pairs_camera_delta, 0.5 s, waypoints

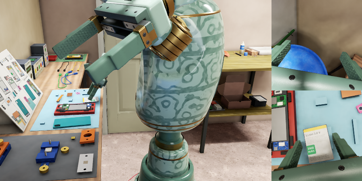R -242 24 1271, -49 85 21, -24 -36 90, 68. L -77 -42 320, -72 64 -27, -57 -33 75, 110. Base. Camera 531, 1 -93 -37

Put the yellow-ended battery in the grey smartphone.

R: position x=-1 y=+12 z=+4 rotation rx=+0.0 ry=+0.4 rz=+0.2 | L: position x=+0 y=+0 z=+0 | base forward=+0 left=+0 turn_left=+0.0
